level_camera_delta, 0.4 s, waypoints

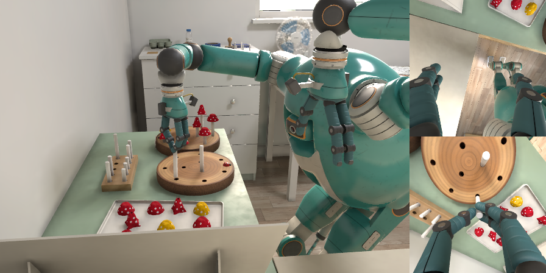R -90 388 908, -1 100 0, 71 1 -71, 0, tips 0 -10 146, 12 4 147, -12 9 147. L 221 265 631, 0 100 0, -27 0 96, 126, tips 0 75 145, 12 -74 147, -12 -74 147. Base. Camera 528, -1 37 93, 100 1 0

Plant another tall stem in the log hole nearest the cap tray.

R500502503499500499500t500504498i500499500m500495498 L500500500 B500500500
